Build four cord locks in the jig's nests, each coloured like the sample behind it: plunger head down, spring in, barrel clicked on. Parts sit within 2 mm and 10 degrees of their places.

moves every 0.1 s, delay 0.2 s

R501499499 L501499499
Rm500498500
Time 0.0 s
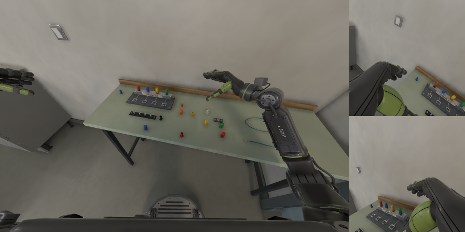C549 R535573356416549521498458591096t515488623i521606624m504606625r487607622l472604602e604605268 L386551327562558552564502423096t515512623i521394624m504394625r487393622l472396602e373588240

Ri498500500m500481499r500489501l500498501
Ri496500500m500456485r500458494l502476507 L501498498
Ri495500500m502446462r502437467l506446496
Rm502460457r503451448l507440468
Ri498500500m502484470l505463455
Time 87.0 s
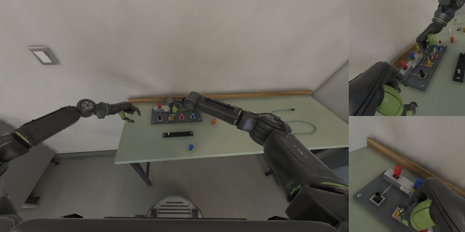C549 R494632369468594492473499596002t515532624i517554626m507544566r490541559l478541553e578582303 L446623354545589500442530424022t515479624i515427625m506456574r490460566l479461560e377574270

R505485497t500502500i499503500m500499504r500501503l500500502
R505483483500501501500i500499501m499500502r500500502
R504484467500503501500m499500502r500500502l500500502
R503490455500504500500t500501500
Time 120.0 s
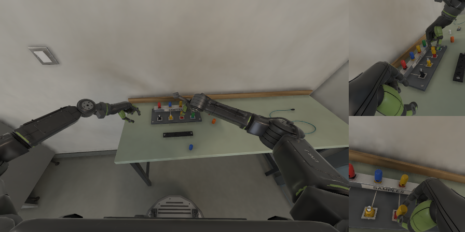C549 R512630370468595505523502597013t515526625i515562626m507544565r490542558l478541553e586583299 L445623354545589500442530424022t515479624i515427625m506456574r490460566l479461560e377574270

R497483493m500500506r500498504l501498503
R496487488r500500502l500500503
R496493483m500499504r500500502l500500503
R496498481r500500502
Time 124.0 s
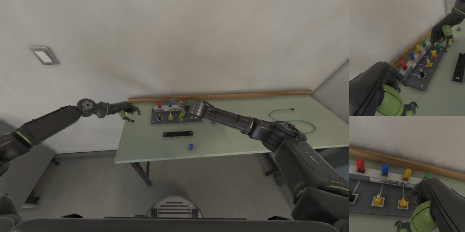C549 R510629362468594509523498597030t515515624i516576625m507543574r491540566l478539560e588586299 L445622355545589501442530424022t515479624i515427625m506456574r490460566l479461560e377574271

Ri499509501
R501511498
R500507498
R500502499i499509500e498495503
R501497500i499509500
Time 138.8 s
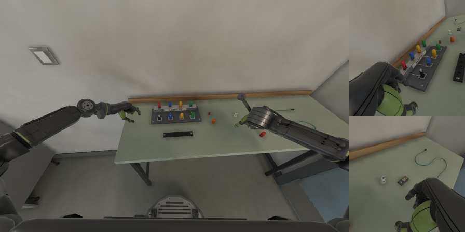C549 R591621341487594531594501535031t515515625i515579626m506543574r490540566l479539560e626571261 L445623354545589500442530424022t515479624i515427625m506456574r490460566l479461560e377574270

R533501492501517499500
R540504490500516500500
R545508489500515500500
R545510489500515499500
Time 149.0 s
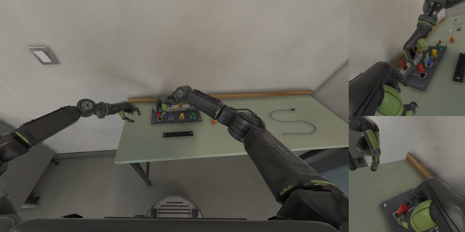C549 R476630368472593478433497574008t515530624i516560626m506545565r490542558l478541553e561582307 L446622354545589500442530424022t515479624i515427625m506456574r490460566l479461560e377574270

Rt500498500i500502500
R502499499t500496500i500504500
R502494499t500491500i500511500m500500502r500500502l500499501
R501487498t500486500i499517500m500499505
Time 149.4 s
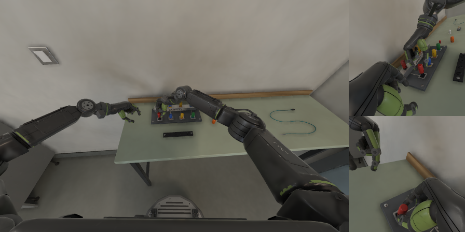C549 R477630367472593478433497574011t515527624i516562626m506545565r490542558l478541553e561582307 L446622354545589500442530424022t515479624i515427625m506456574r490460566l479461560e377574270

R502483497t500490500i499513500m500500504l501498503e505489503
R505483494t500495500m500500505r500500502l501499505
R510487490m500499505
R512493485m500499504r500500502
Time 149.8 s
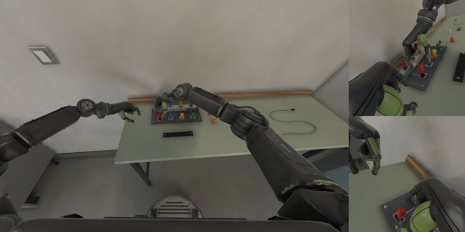C549 R477624366472593478433497574031t515515624i515578626m506544570r490541560l479539556e564579307 L446622354545589500442530424022t515479624i515427625m506456574r490460566l479461560e377574270

R513498485r500500502l500500502
R512500487r500500502
R507501492r500500502
Rr500500502
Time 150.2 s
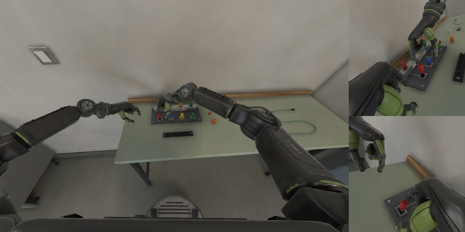C549 R482623361472593478433497574031t515515625i515578626m506543574r490541563l479539559e572579306 L446622354545589500442530424022t515479624i515427625m506456574r490460566l479461560e377574270

R500498498
Rr500499501
R501499499r500499501
R501502498
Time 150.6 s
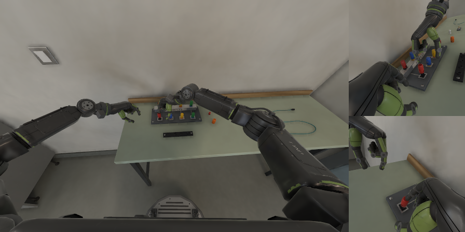C549 R483623360472593478433497574031t515515625i515578626m506543574r490541565l478539559e573579306 L446622354545589500442530424022t515479624i515427625m506456574r490460566l479461560e377574270

R500504497
R500504499
R500503500
R501505500
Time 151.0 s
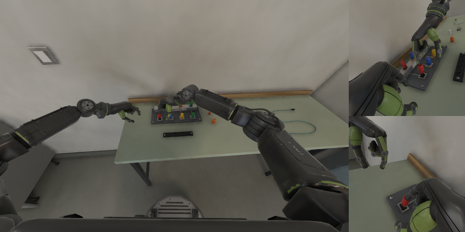C549 R482625360471593478433497574031t515515625i515578626m506543574r490540566l479539559e572580306 L446622354545589500442530424022t515479624i515427625m506456574r490460566l479461560e377574270

R502507499
R502509498
R502510498
hold
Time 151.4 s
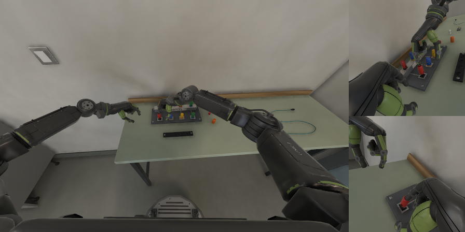C549 R482627361471593479433496574031t515515625i515578626m506543574r490540566l479539559e572581305 L446622354545589500442530424022t515479624i515427625m506456574r490460566l479461560e377574270

Ri500500499
hold
hold
R501507497
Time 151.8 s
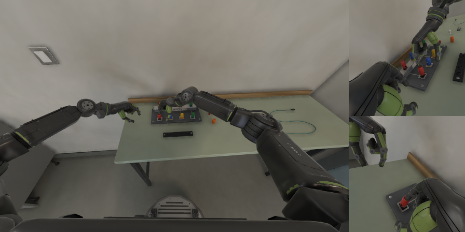C549 R482627361471593479433496574031t515515625i515578625m506543574r490540566l479539559e572582305 L445622354545589500442530424022t515479624i515427625m506456574r490460566l479461560e377574270

R502510497
R502512497i499501501
R503515497
R503517496i499502502
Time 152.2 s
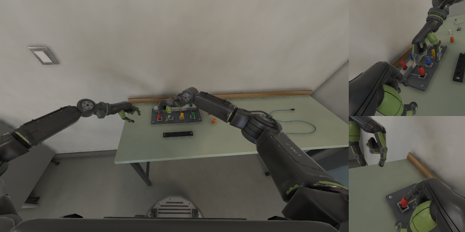C549 R482628362470593480433494574031t515515625i515577624m506543574r490540566l479539559e572582305 L445622354545589501442530424022t515479624i515427625m506456574r490460566l479461560e377574270

R503519496
R502515496
hold
hold
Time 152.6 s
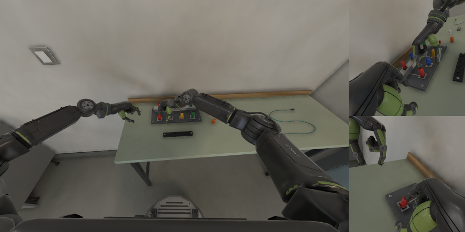C549 R482629362469593481433493574031t515515625i515577625m506543574r490540566l479539559e572584305 L445622355545589501442530424022t515479624i515427625m506456574r490460566l479461560e377574271

R502511496i499503501
R501506496
R500501497
R500496497
R500491498498499499500i499503500
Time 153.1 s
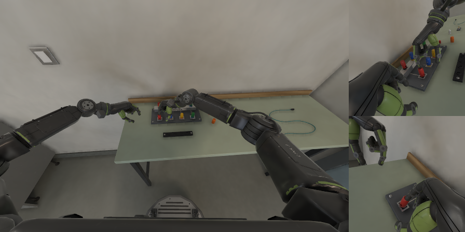C549 R482629362470593480433495574031t515515625i515578626m506543574r490540566l479539559e572583305 L445622354545589500442530424022t515479624i515427625m506456574r490460566l479461560e377574270

R501485498i500500499
R502485498i501498499
R502488498
R501493499
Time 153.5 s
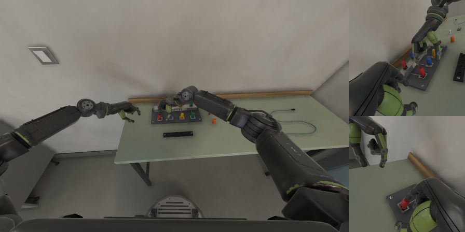C549 R482625360471593478433497574032t515515625i514580626m506543574r490540566l479539559e572581305 L446622354545589500442530424022t515479624i515427625m506456574r490460566l479461560e377574269

hold
hold
hold
R502492496t500494500i500506500
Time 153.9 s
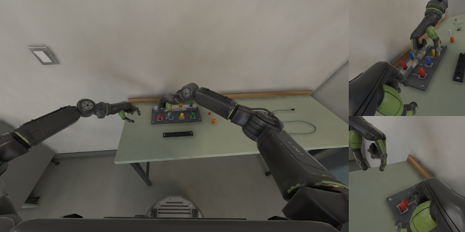C549 R482623361471593477433497574031t515515625i515578625m506543574r490540566l479539559e572580306 L446622354545589500442530424022t515479624i515427625m506456574r490460566l479461560e377574270

R504483493t500491500i500509500e507489502
R507470490e512484502
R510462485
R514465477
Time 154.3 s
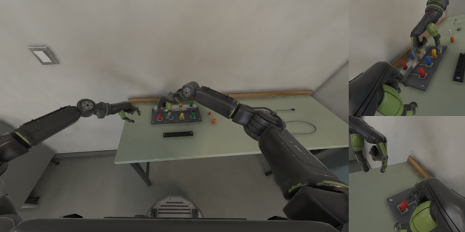C549 R483618359471593478433497574041t515509625i515585625m506543574r490540566l479539559e576576306 L446622354545589500442530424022t515479624i515427625m506456574r490460566l479461560e377574269

R517474470
R519486467
R518496469
R513501477
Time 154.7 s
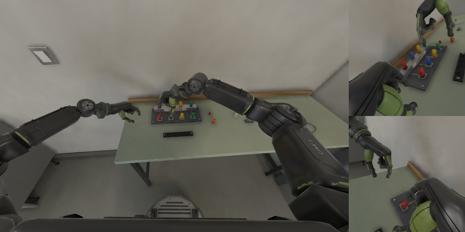C549 R489605349471593478433497574044t515506625i515587625m506543574r490540566l479539559e587572303 L446622354545589500442530424022t515479624i515427625m506456574r490460566l479461560e377574270

R508501486
R504500493
hold
hold
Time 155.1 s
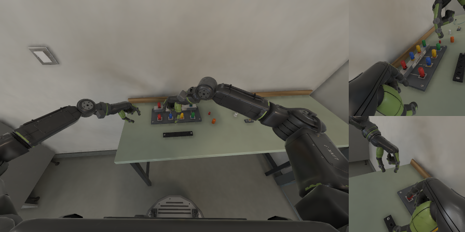C549 R494605340471593478433497574044t515506625i515587625m506543574r490540566l479539559e592573300 L445622354545589500442530424022t515479624i515427625m506456574r490460566l479461560e377574270

hold
hold
hold
hold
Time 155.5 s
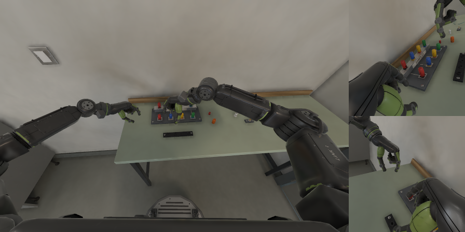C549 R494605340471593477433497574044t515506625i515587625m506543574r490540566l479539559e593573300 L446622354545589500442530424022t515479624i515427625m506456574r490460566l479461560e377574270

hold
hold
hold
hold
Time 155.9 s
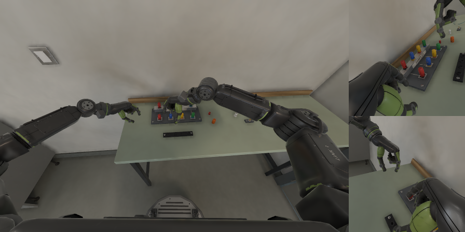C549 R494605340471593477433497574044t515506625i515587625m506543574r490540566l479539559e593573300 L445622354545589500442530424022t515479624i515427625m506456574r490460566l479461560e377574270

done
